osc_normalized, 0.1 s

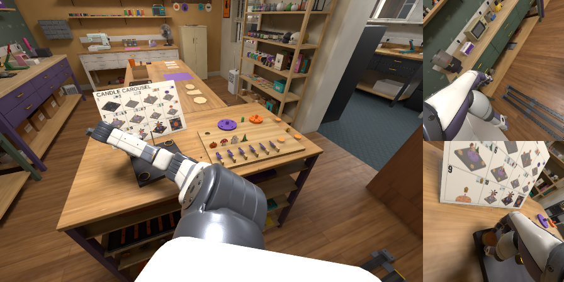R 531 -633 44, -2 -5 -100, -6 -100 5, 21, tips 16 22 124, 15 71 126, 6 45 63, -10 43 56, -22 42 50. L 554 313 248, 0 0 -100, -100 0 0, 96, tips 15 12 123, 21 -106 124, 4 -106 125, -13 -107 122, -28 -104 102. Base. Head -81 37. Camera 64 -85 577, 13 -78 -61, -99 -16 0

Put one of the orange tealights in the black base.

[0.000, 0.000, 0.000, 0.000, 0.000, 0.000, 0.48, 0.000, -0.015, 0.001, -0.001, 0.016, 0.001, 0.000, 0.000, 0.000, 0.000, 0.000, 0.000, 0.000, 0.000, 0.000, 0.000, 0.000, 0.000, 0.000, 0.000, 0.000, -1.00, 0.000, 0.000, 0.000, 0.000, 0.000, 0.000, 0.000, 0.000, 0.000, 0.000, 0.000, 0.000, 0.000, 0.000, 0.000, 0.000, 0.000, 0.000, 0.000, 0.000]
